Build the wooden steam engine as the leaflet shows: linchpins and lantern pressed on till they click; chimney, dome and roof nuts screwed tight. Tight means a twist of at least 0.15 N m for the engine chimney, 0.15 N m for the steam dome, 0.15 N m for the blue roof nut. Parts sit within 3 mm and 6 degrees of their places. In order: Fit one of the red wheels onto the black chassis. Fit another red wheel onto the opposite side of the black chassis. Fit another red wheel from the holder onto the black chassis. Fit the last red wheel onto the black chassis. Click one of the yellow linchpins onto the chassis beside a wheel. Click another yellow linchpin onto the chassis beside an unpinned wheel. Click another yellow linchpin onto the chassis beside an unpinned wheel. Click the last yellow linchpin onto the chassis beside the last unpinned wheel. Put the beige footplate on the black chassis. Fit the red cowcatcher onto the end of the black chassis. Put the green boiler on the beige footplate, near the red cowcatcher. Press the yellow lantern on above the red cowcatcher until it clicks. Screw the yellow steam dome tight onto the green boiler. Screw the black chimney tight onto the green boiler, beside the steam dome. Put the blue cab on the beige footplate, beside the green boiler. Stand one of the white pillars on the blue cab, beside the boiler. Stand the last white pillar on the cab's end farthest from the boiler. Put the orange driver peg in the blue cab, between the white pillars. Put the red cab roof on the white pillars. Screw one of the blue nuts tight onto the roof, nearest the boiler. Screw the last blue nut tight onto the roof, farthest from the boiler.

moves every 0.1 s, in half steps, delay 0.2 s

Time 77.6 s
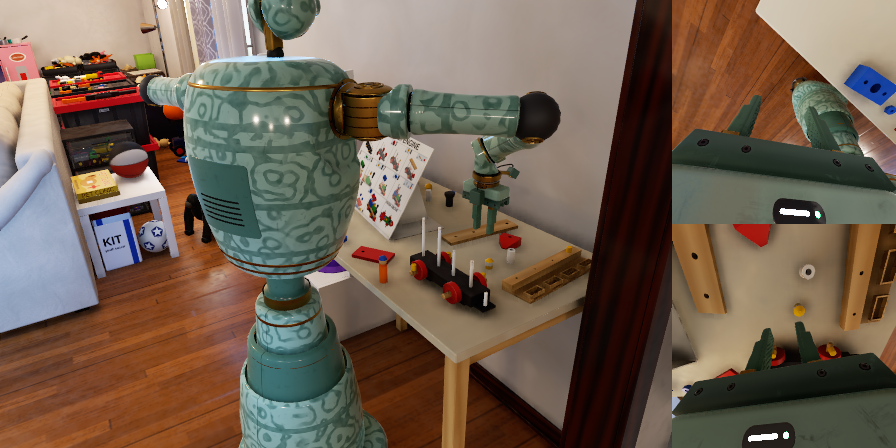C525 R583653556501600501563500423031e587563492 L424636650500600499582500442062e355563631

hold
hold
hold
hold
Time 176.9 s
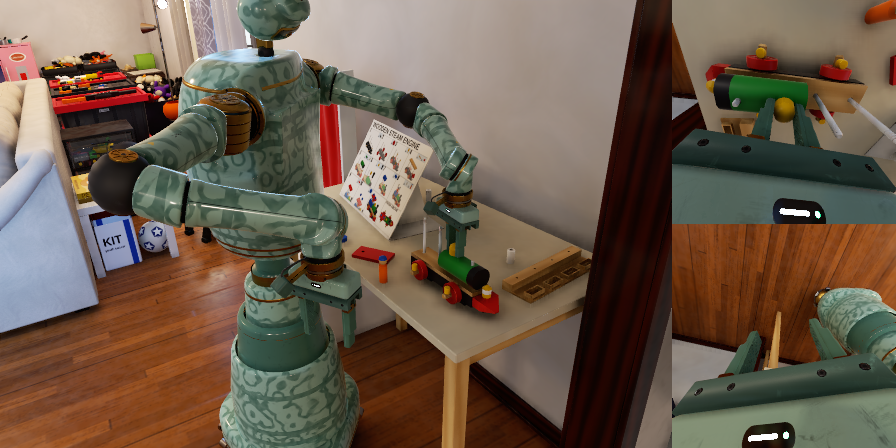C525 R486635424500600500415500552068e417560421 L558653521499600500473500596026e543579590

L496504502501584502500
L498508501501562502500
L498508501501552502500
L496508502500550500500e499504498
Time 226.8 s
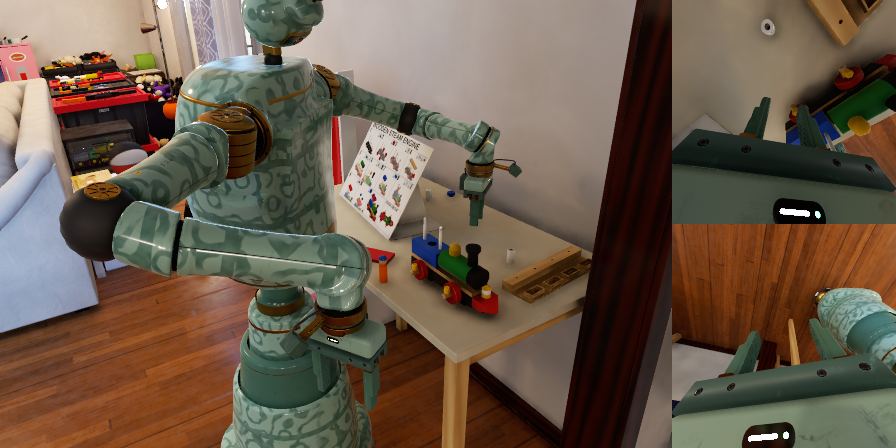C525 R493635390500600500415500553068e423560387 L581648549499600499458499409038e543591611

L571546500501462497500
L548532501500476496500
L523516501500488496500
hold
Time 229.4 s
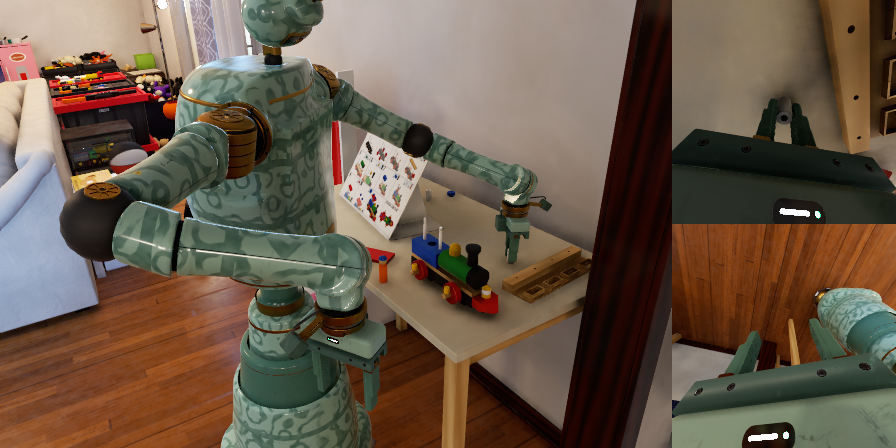C525 R493635390500600500415500553068e423560387 L602675549499600499497499400019e545600590

hold
L495466498500502500500
L486432496500508500500
L465410490500524500500
L440400483501540502500
L418404477501554502500
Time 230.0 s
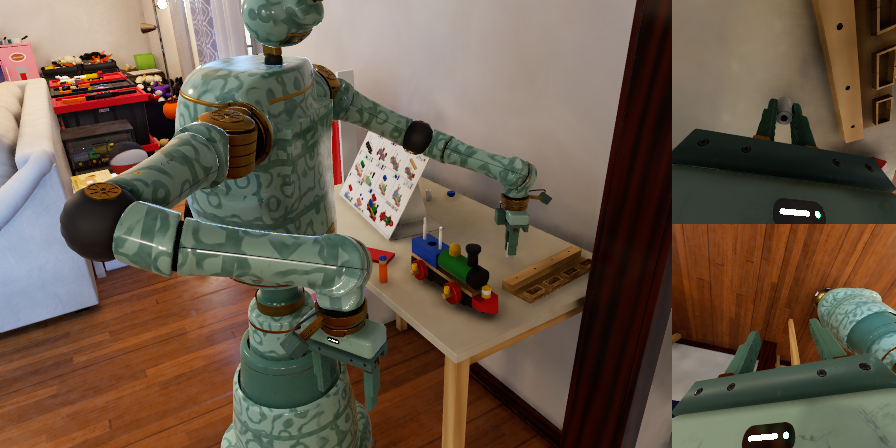C525 R494635390500600500415500553068e424560387 L601668549500600499494499400019e546598594

L405416473502562503500
L394426470502566503500
L390434467502566503500
L387444465501566502500
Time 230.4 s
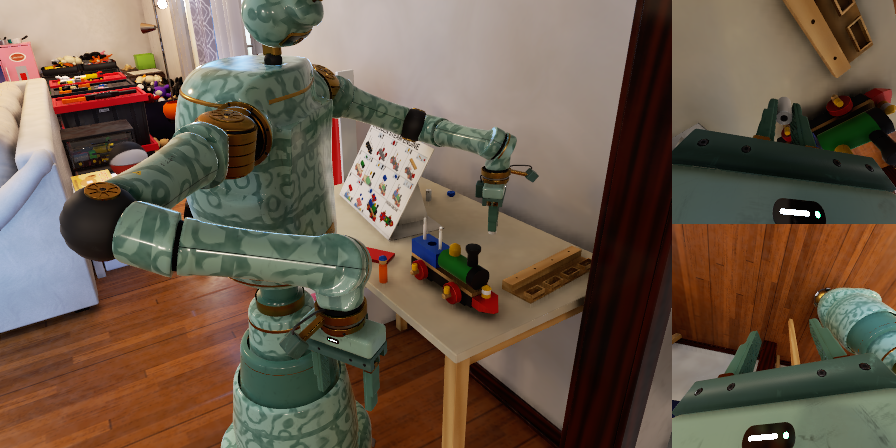C525 R493635390500600500415500553068e423560387 L585647544501600499457500410019e545593605

L388458464499562503500
L410476470499546503500
L435492477501530502500
L465498487501516502500
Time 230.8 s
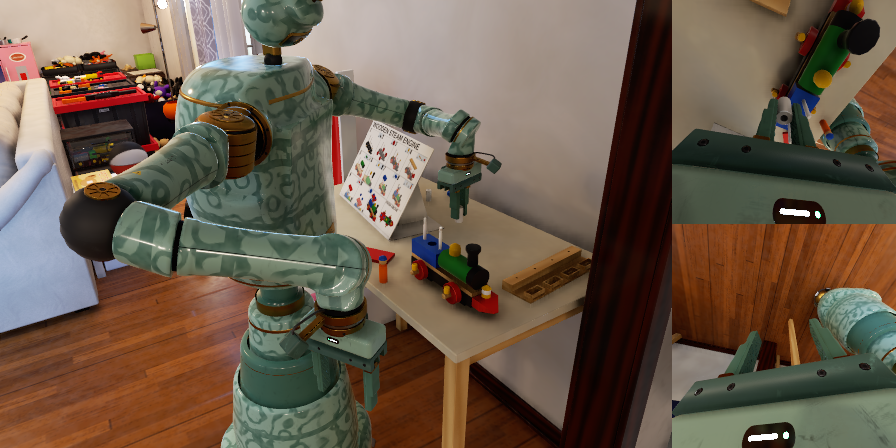C525 R493635390500600500415500553068e424560387 L561635536500600499420500440019e546588608

L486498496
hold
hold
L500500500
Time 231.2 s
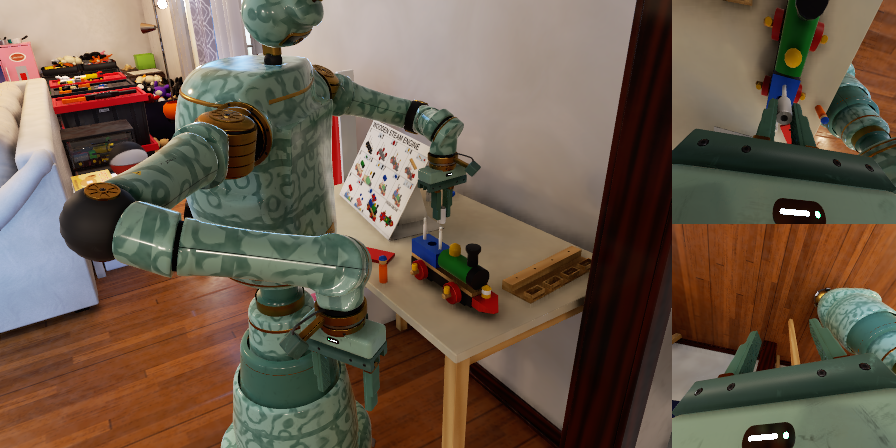C525 R493635390500600500415500553068e424560387 L552634533500600500412499452019e547588606

hold
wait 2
L499508503
L499518503500502500500
L499520503e489522501
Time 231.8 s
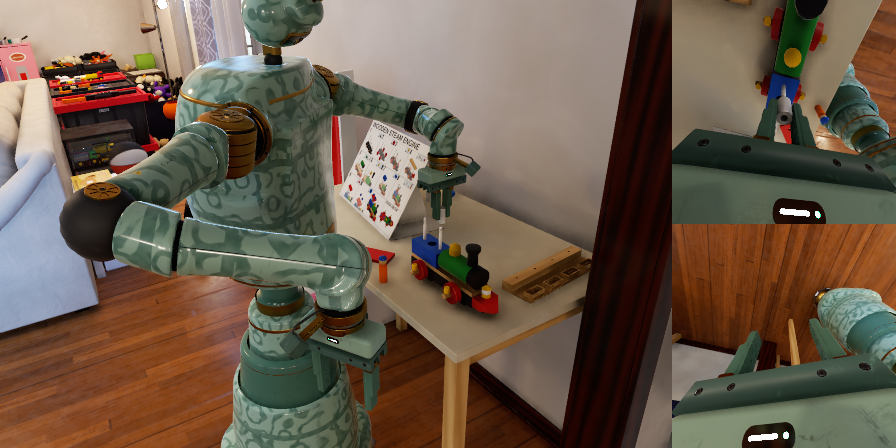C525 R493635390500600500415500553068e423560387 L552634533499600499412499452019e547588606

L500516500
hold
hold
hold
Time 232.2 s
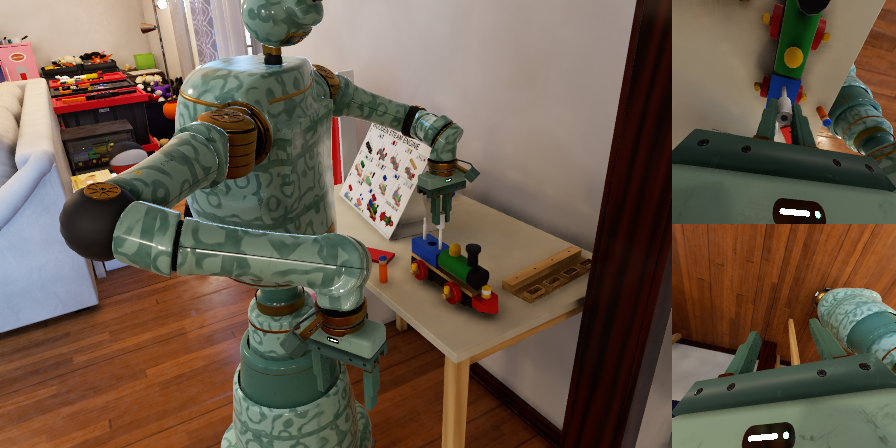C525 R493635390500600500415500553068e423560387 L552638534499600499412499453019e545592606

L498522501
L498546501
L500554500
L500550500
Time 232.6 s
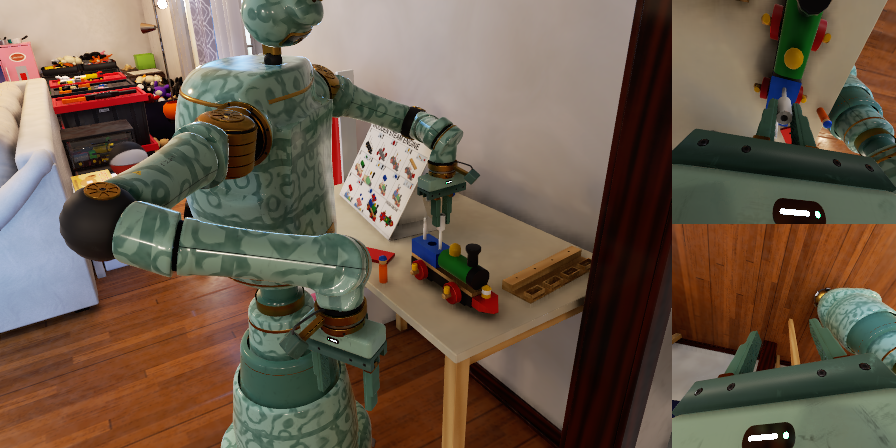C525 R493635390500600500415500553068e424560387 L552640534499600500412499453019e545593606

L498538501
L498522501
L500510500
L500502500500500500513
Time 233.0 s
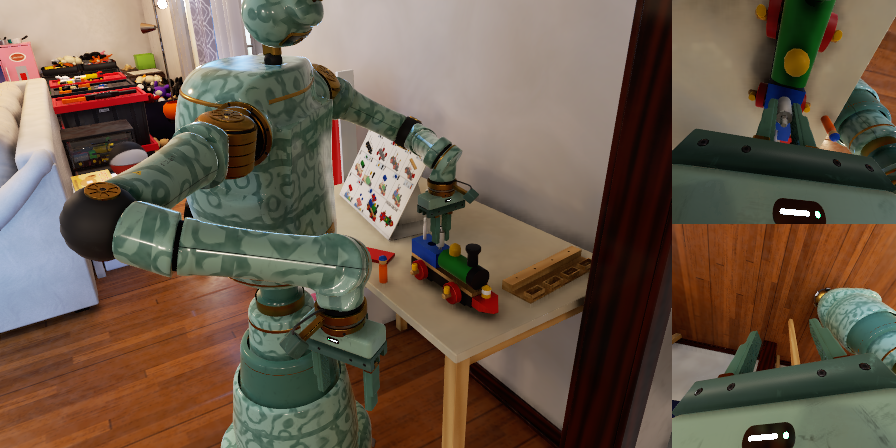C525 R493635390500600500415500553068e424560387 L552651534499600500412499453019e541600606

hold
hold
hold
hold
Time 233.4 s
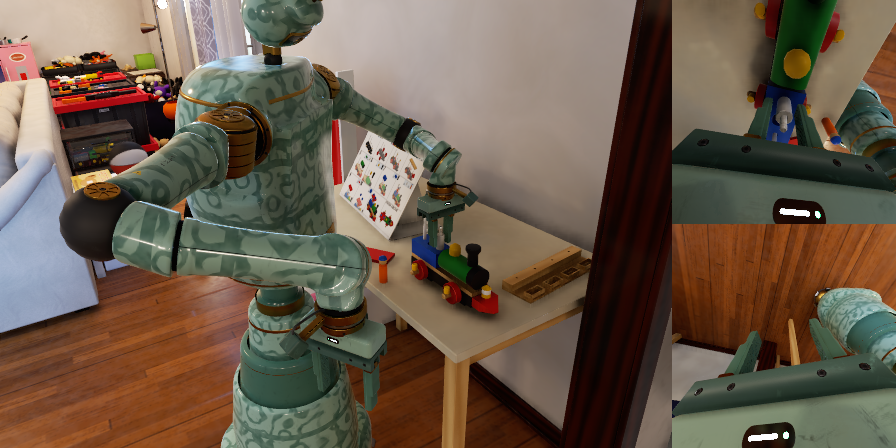C525 R493635390500600500415500553068e424560387 L552652533499600499412499453032e541600606

hold
L500472500
L500442500
L501426502500498500500
L504424507500494500506e522454506
L517436518500484500500e513460516
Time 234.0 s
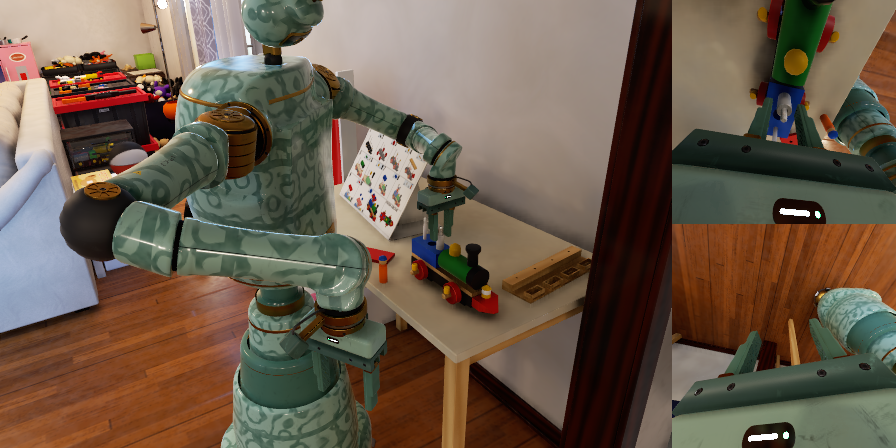C525 R493635390500600500415500553068e424560387 L552646533500600499412499453032e543596606

L535456533501472502500
L553476551501456502500
L568490565500442500500
L576502575500434500500
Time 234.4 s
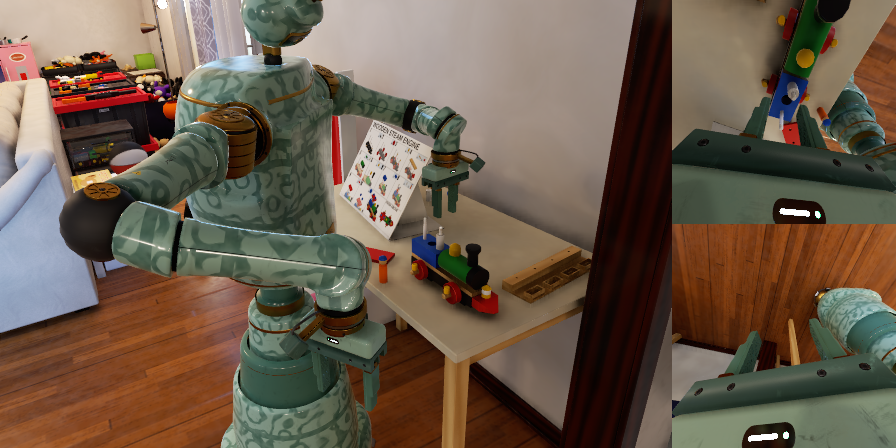C525 R493635390500600500415500553068e424560387 L556633538500600500418499442038e546587609

L580506579500430500500
L583510580500428500500
L583512580500430500500e486496524
L580512579501432497500e490500515
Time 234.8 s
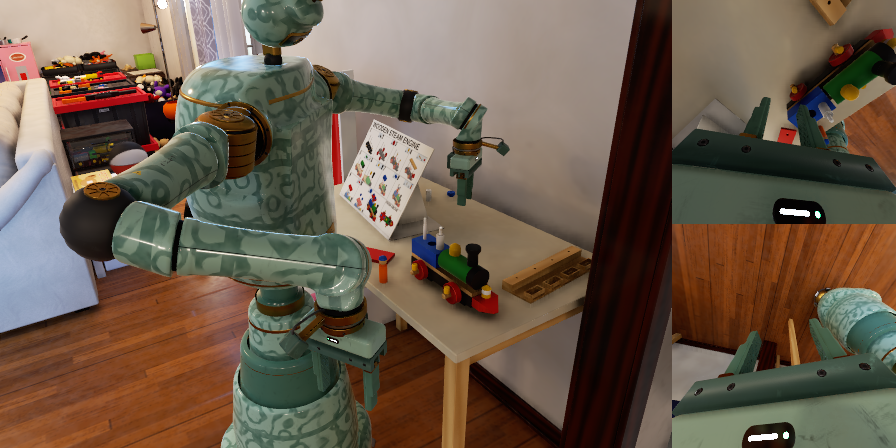C525 R493635390500600500415500553068e423560387 L573632553499600499455499411038e542582619

L574512576501434497500
L558508559500448500500
L540506539502466499500
L520502516501484497500
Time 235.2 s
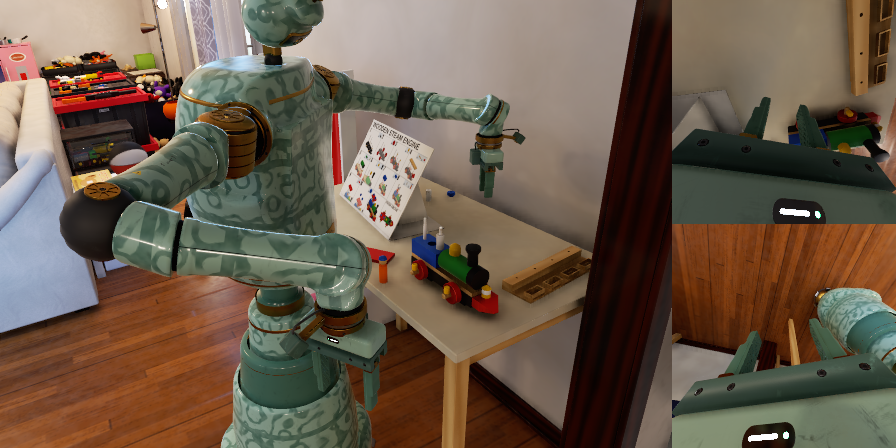C525 R493635390500600500415500553068e423560387 L590635570499600499507499400038e540581623

L505500504
hold
hold
hold
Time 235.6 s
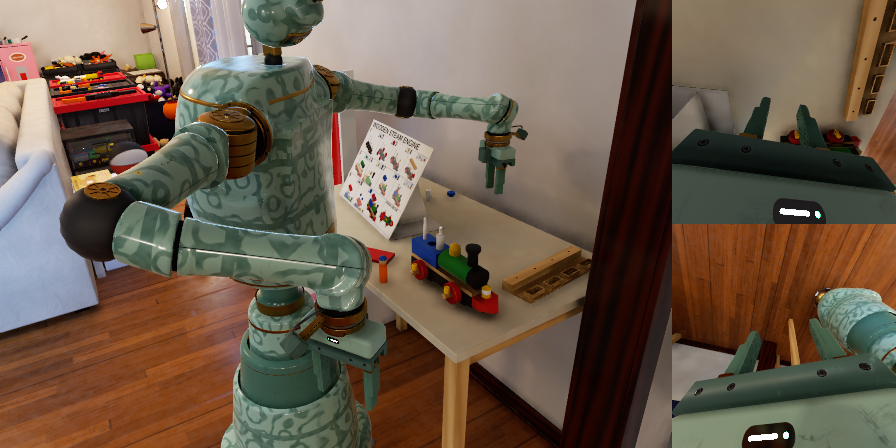C525 R493635390500600500415500553068e423560387 L596636576499600499523499403038e540581623

hold
L499500498
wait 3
B499501500
B496505500
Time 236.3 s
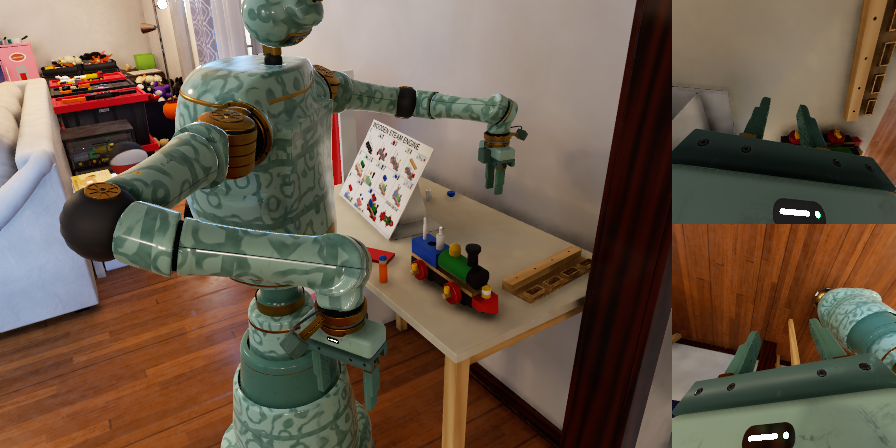C525 R493635390500600500415500553068e423560387 L596636575500600499522500403038e540581623

B491512500
B487518500
B483523500
B479528501
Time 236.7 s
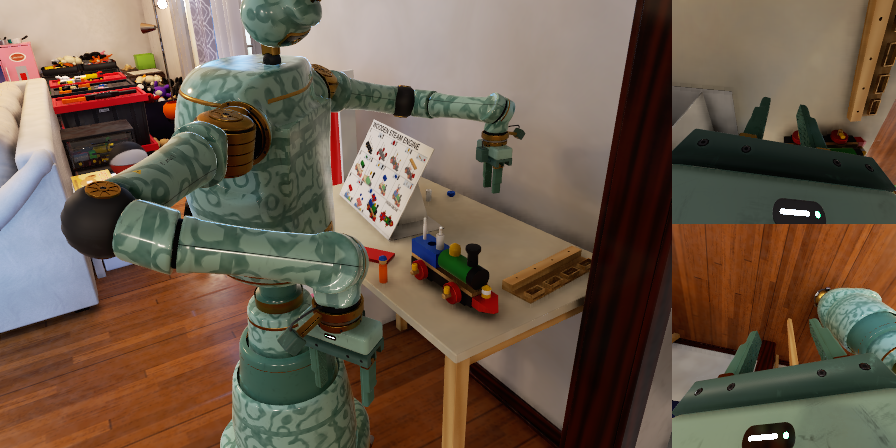C525 R492636394500600500415500553068e422560390 L594636579499600500522500403038e539581626

B475532501
B473535500
B472538500
L500500500 B470539501
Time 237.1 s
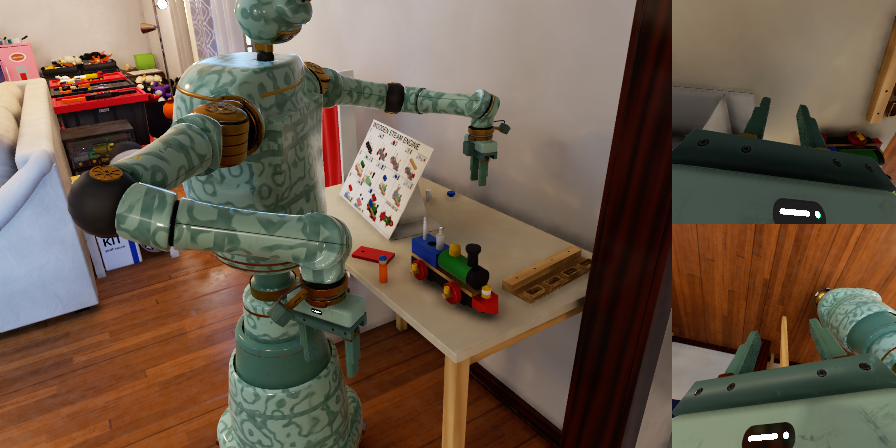C525 R486636409500600500415500553068e417560404 L588636595499600500522500403038e534581640

B470539501
B471539501
B472537501
B474535500
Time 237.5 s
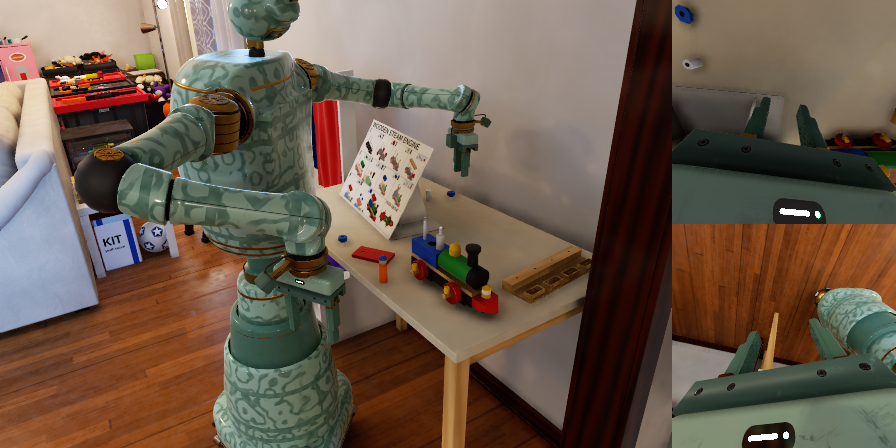C525 R479635430500600500415500552068e410560425 L581636616500600499523500403038e526581660

B476531500
B480526501
B484521501
B488516500
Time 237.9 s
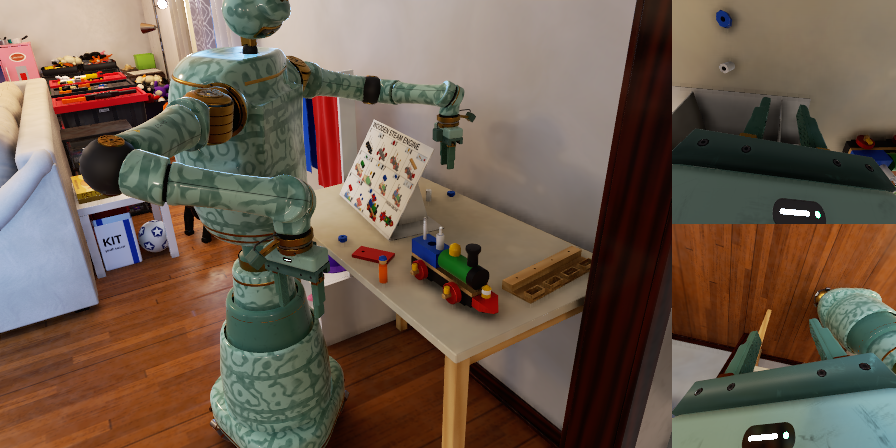C525 R472635447500600500415500552068e403560442 L574636633500600499523499403038e519581678

B493510500
hold
hold
hold
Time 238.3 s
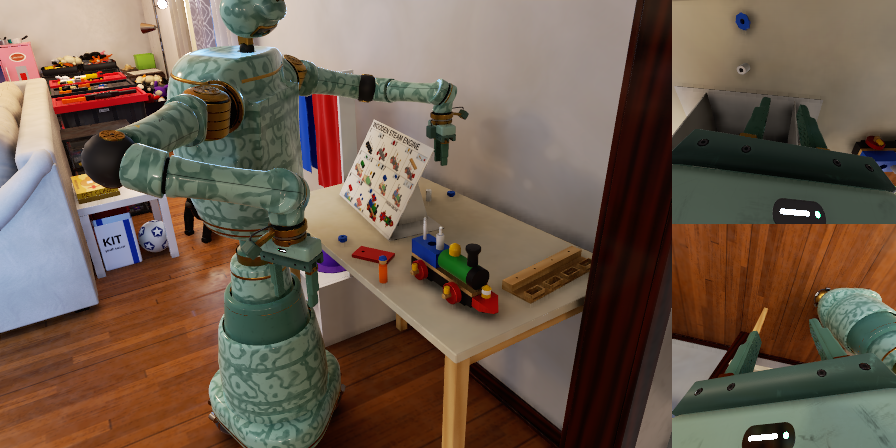C525 R470635454500600499415501552068e400560451 L571636641500600499523499403038e516581687

hold
hold
hold
hold
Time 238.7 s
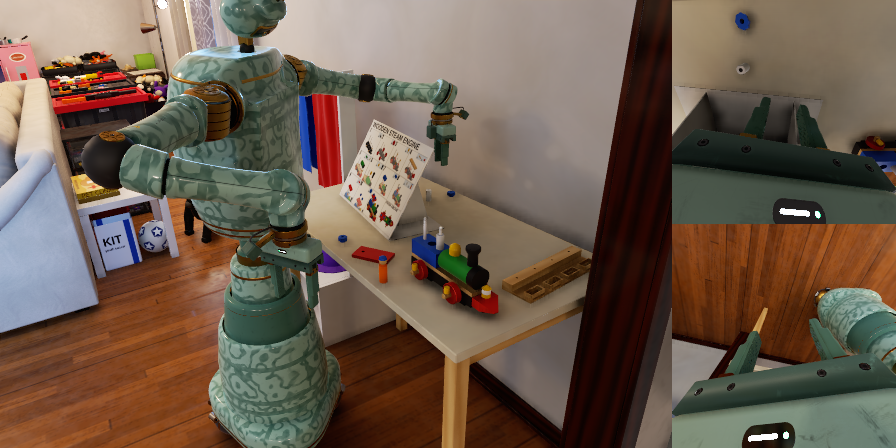C525 R470635454500600500415500552068e400560451 L571636640500600499523500403038e516581687

hold
Le503478505
Le507462508
Le507458505
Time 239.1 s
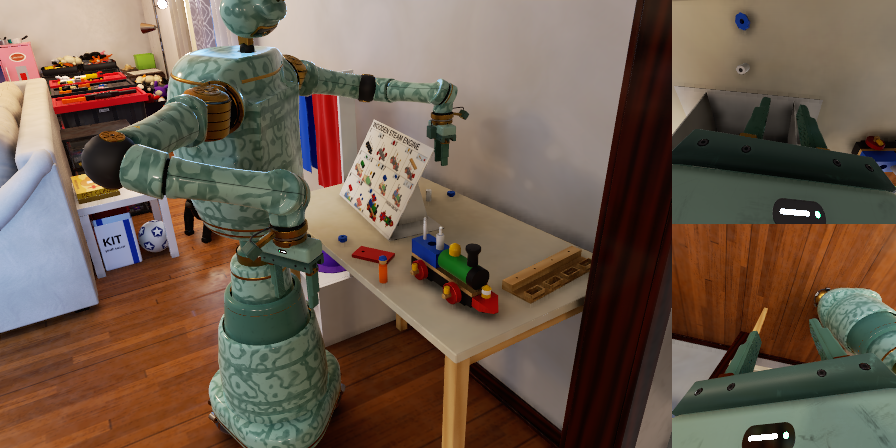C525 R470635454500600500415500552068e400560451 L571636640499600499523500403038e516581687

Le506458503
Le509458500
Le507458501
Le506458499
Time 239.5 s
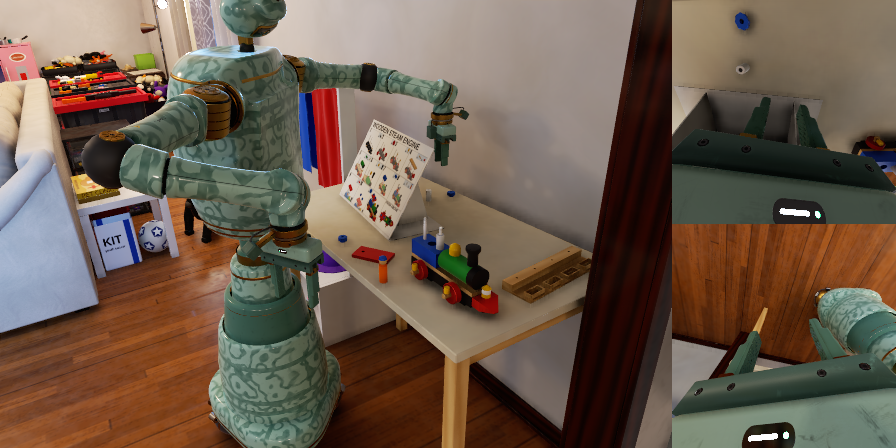C525 R470635454500600500415500552068e400560451 L571636640500600500523500403038e517572688

L499498498e508458493
Le507458492
Le505462493
L498500501498500501500e506460490
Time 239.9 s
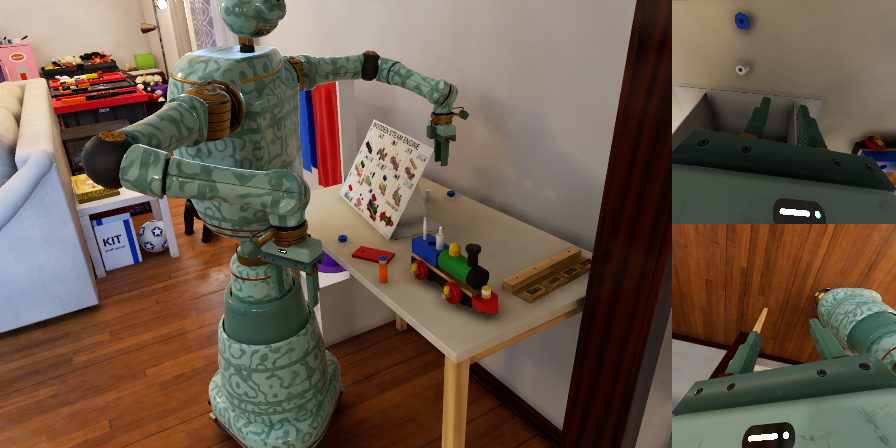C525 R470635454500600500415500552068e400560451 L571636640500600500523500403038e519563687

L498500501e507454485
Le508458482
hold
L500498500
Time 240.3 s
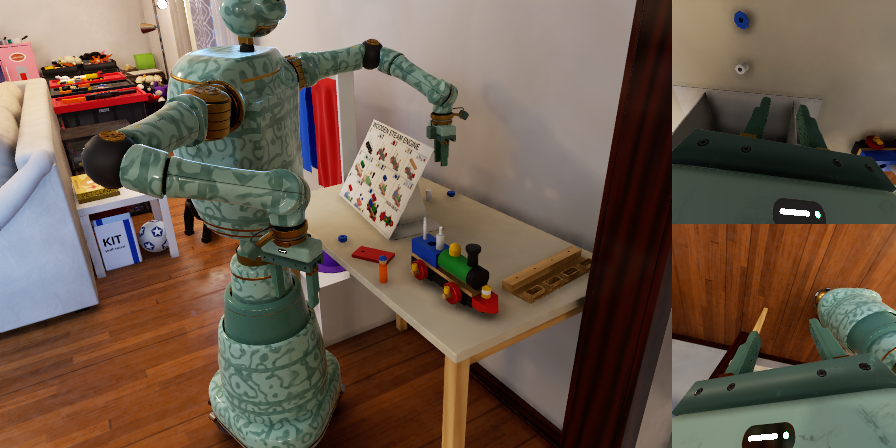C525 R470635454500600500415500552068e400560451 L571636640499600499523499403038e521554685

hold
hold
hold
L502516520499492503500e498520508
L506536545498486505500e494534515
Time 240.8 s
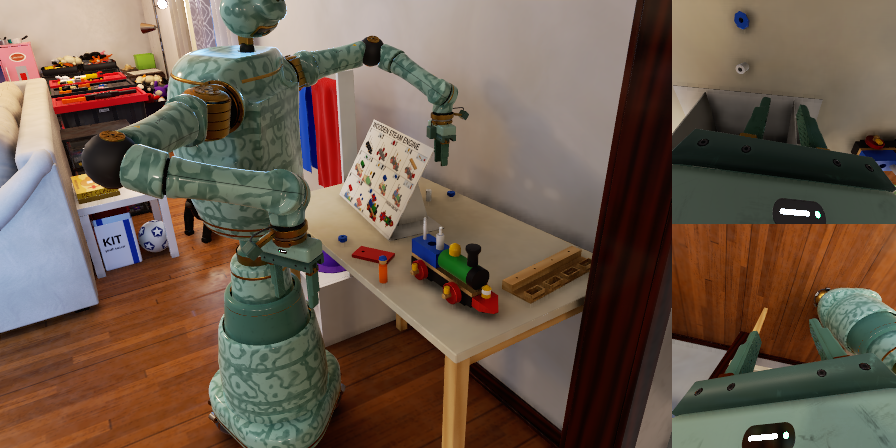C525 R470635454500600500415500552068e400560451 L571636640499600499523499403038e521551684

L504556566498480508500e490542519
L496570575498476505500e488540520
L480578572502476499500e482534526
L471576564503480494500e472538536
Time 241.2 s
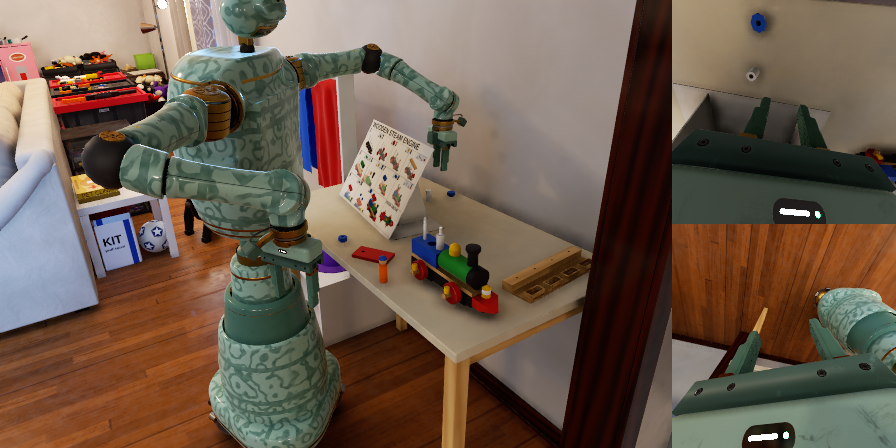C525 R470635454500600500415500552068e400560451 L572646651495600498535500406038e520557686

L471560548502486492500e473532533
L478540530503492494500e480520522
L489518513e491506509
L496504502
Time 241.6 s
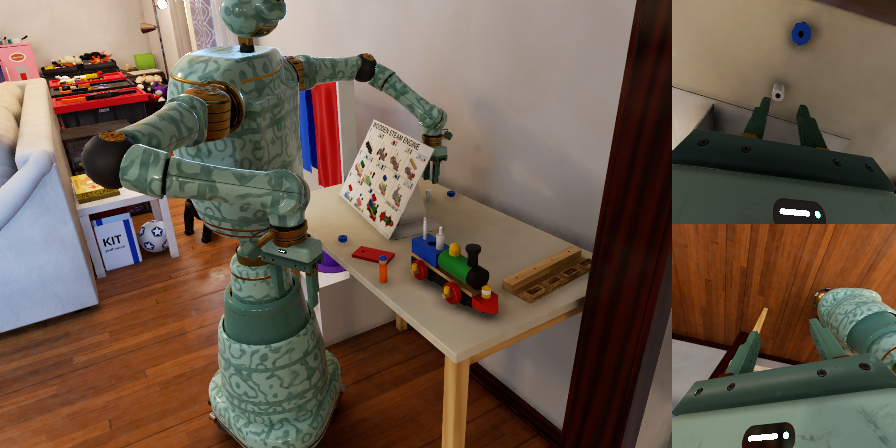C525 R470635454500600500415500552068e400560451 L567661663498600499547500412038e515565693

hold
L498500501
hold
hold
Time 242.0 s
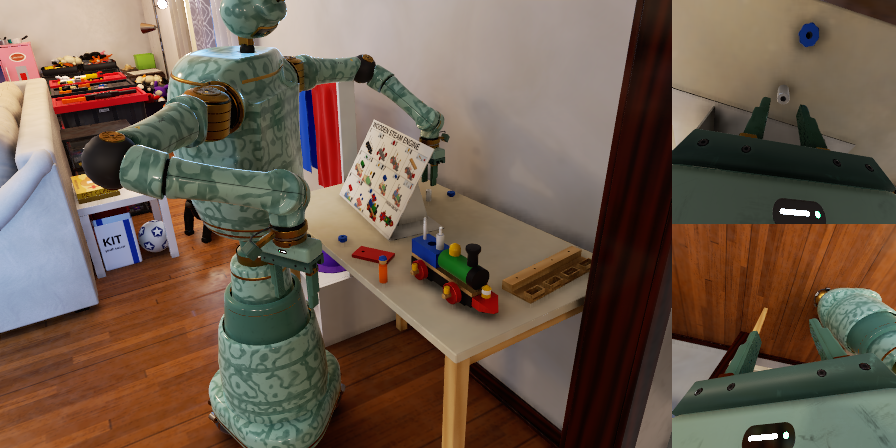C525 R470635454500600500415500552068e400560451 L566662664499600500548500412038e514566694

hold
hold
hold
L499500503
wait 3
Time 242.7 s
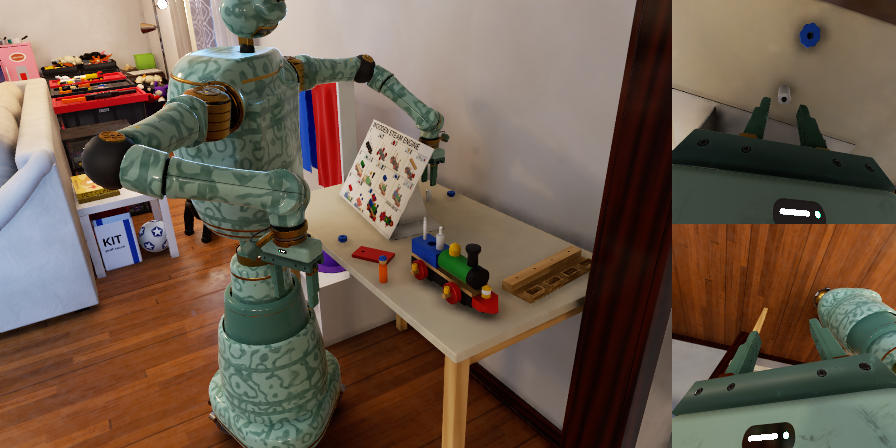C525 R470635454500600500415500552068e400560451 L566662664499600500548500412038e514566694

L500514500
L501528502
L499530503
L498528501
L500526500
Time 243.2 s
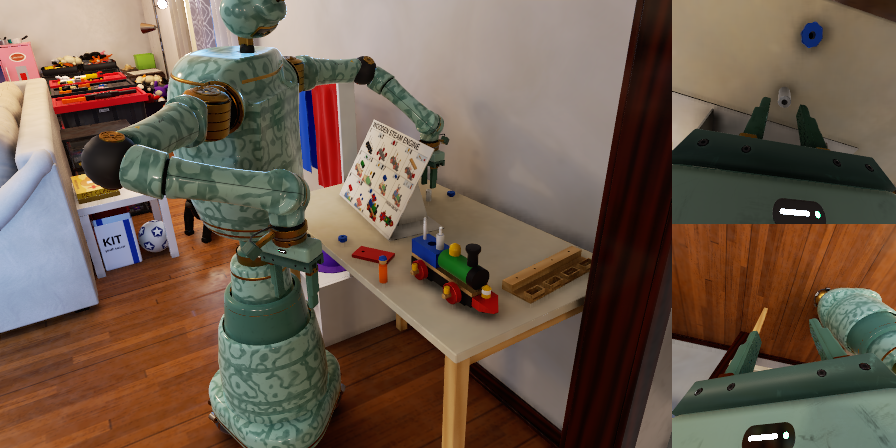C525 R470635454500600500415500552068e400560451 L566666665499600500547500412038e514568693

L500526500
L500524500
L500522500
L500512500
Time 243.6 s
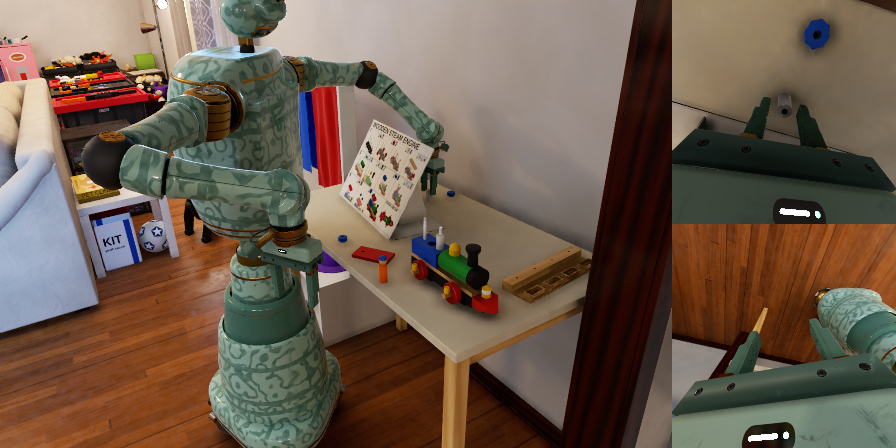C525 R470635454500600500415500552068e400560451 L566672665499600500548500412038e516571691

hold
hold
L498500501499500498462
hold
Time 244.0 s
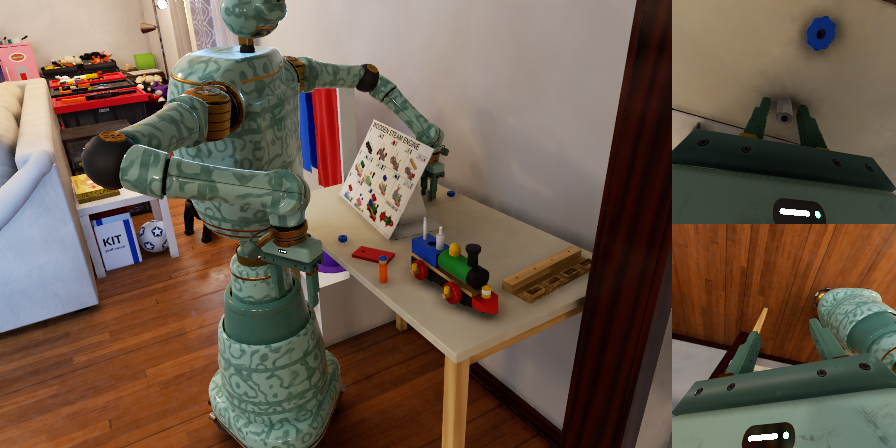C525 R470635454500600500415500552068e400560451 L566675665499600500547500412038e516573689

hold
L500498500
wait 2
L502468495501500502500
L507434487499502503500
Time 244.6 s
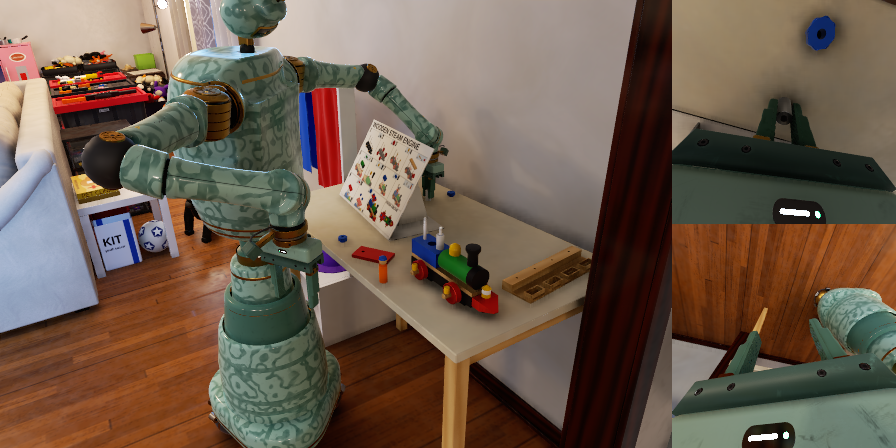C525 R470635454500600500415500552068e400560451 L566675665500600499547500412019e516573690

L517414464496506509500
L526408438494512515500e527462470
L527410417494518515500
L523418401494522515500
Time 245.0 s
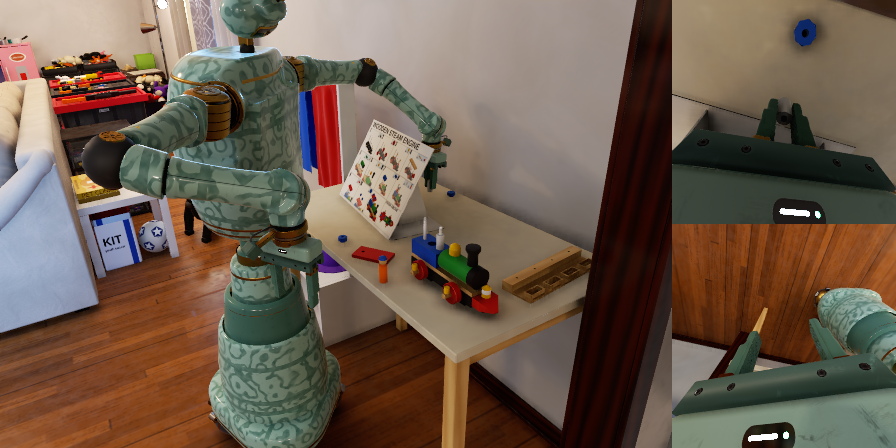C525 R470635454500600500415500552068e400560451 L568663661497600498546500411019e516568691

L514428392497526511500
L503436389498528505500
L496444384499530503500
L489450380500534500500
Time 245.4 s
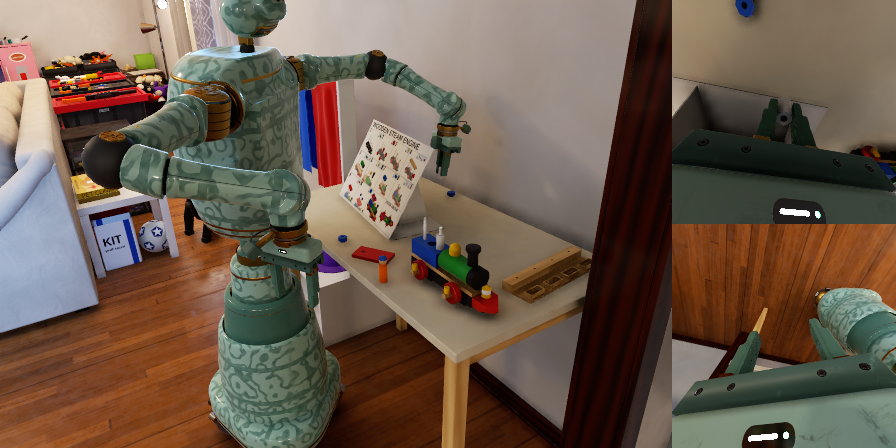C525 R470635454500600500415500552068e400560451 L573645640487599496531500405019e524561679

L486456378499536498500e526474422
L482462380499536498500
L475468379499536498500
L468476379500534496500
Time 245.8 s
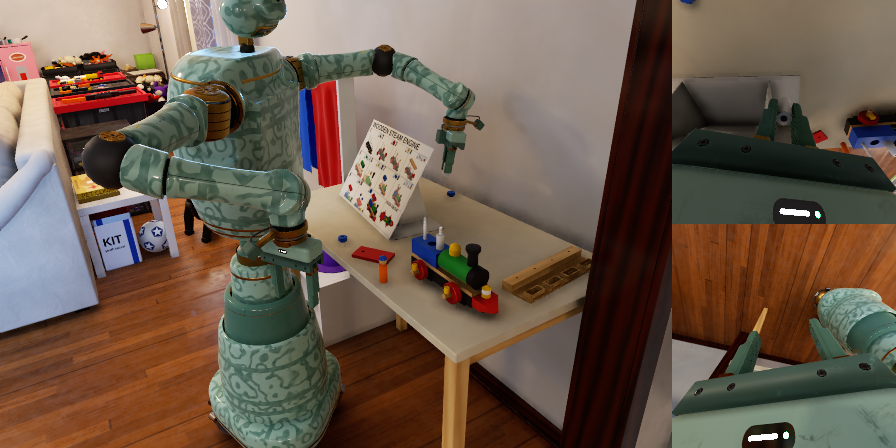C525 R470635454500600500415500552068e400560451 L571634614486599499506500400019e530556664

L461488378499534494500
L454500382496532493500
L448508385495530491500
L445514387495528491500
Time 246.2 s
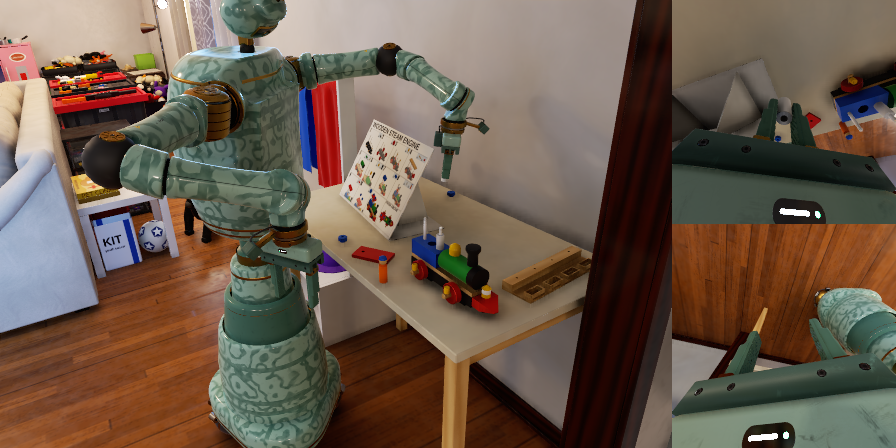C525 R470635454500600500415500552068e400560451 L564629587489599503479501402019e533554645

L441518388495526491500e488508415
L443518395495526491500
L455514417496520493500
L469510444495514496500
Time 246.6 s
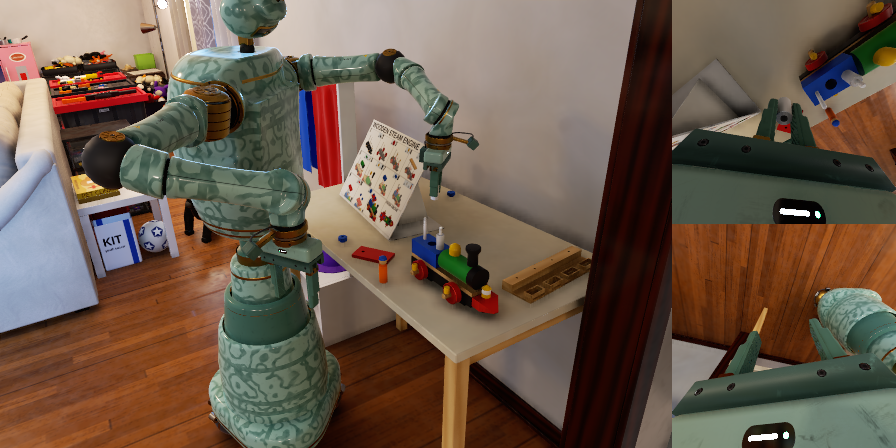C525 R470635454500600500415500552068e400560451 L551632561495600502458500409019e531556626

L485504472
L495500491
hold
hold
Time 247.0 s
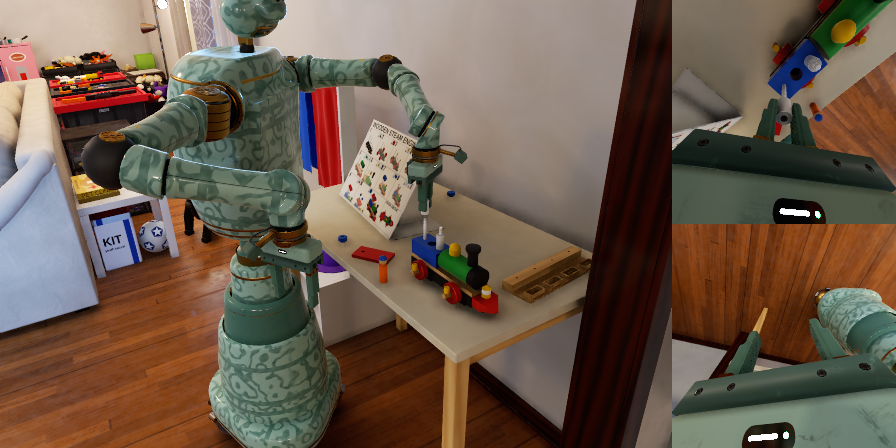C525 R470635454500600500415500552068e400560451 L544634548499600500447499415019e529558616

hold
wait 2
L499508503
L500516504
L501518502
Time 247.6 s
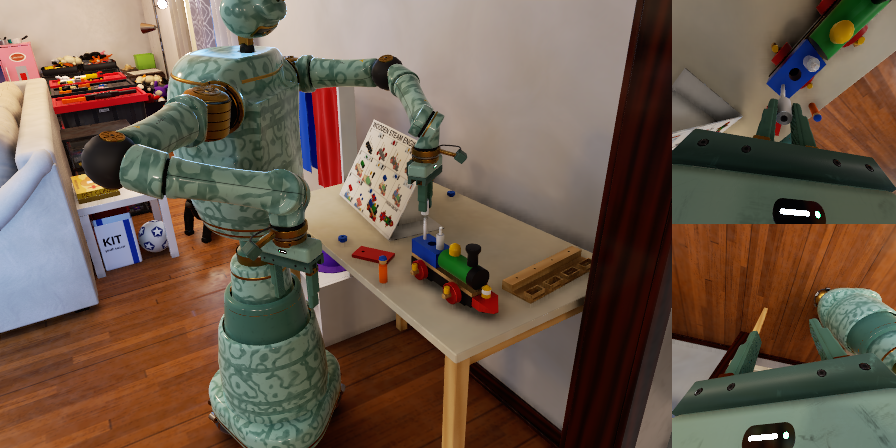C525 R470635454500600500415500552068e400560451 L544635548499600500448499415019e529558616

L500516500499500498500
L498508501
hold
hold
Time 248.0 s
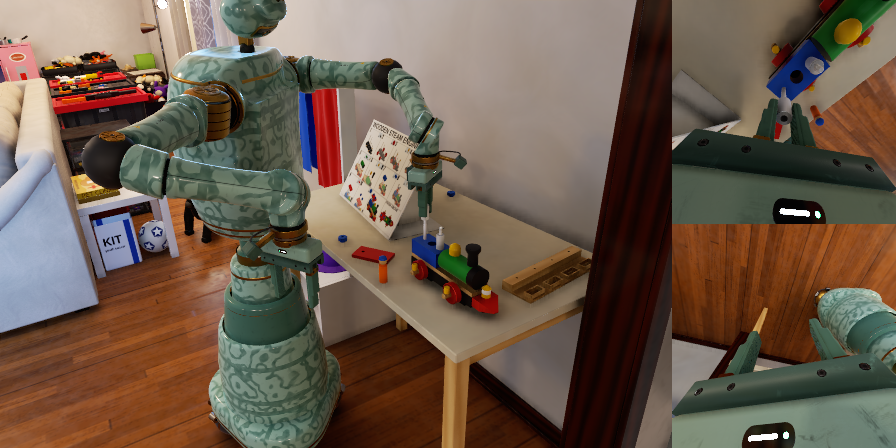C525 R470635454500600500415500552068e400560451 L544638548500600500448499415019e529560616

hold
L500522500
L500546500
L498554501
L498550501500500500500
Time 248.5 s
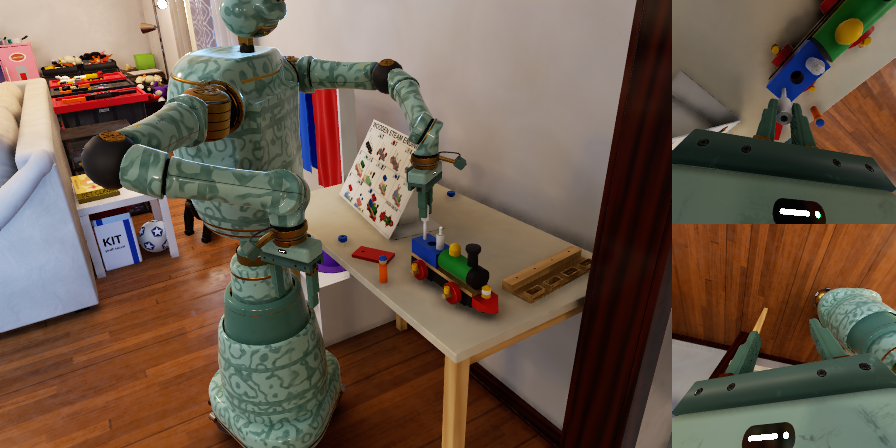C525 R470635454500600500415500552068e400560451 L544640548500600499448499415019e528562616

L498538501
L500524500
hold
L498502501500500500513
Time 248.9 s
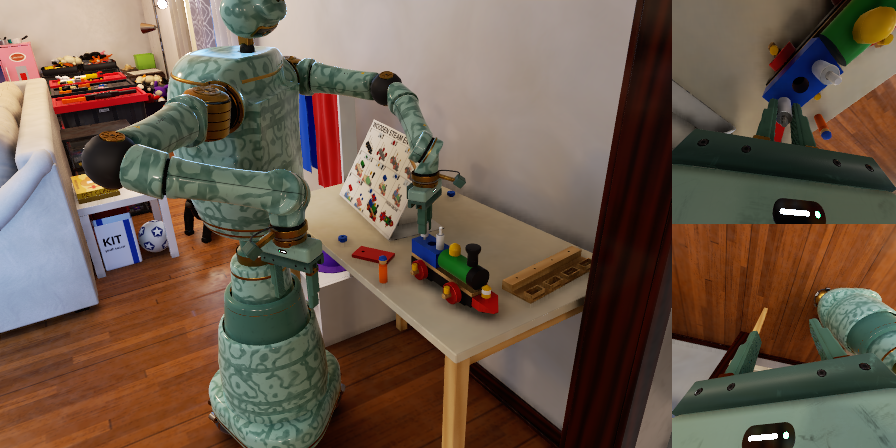C525 R470635454500600500415500552068e400560451 L544651548499600500448499415019e527569614

hold
hold
L500498500
hold
